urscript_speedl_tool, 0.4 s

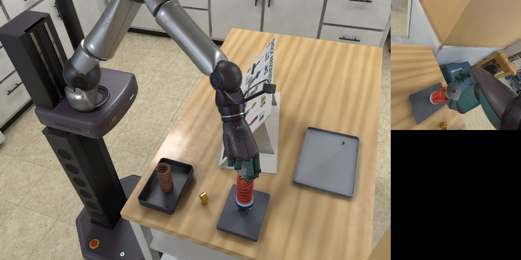R 77 704 544, 0 100 0, 25 0 -97, 43, tips 15 18 124, 24 76 125, 7 76 125, -10 43 56, -22 42 51. Base. Camera 930, -5 71 70, 100 7 0

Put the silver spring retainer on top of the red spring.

speedl(in_tool([0.001, 0.000, 0.018, -0.04, 0.02, 0.00]), a=5)
rq_move(181)
set_thumb([0.000, 0.000, 0.000])
set_index([0.000, 0.000, 0.000])
set_middle([0.000, 0.000, 0.000])
set_ring([0.000, 0.000, 0.000])
set_little([0.000, 0.000, 0.000])
set_base([0.000, 0.000, 0.000])
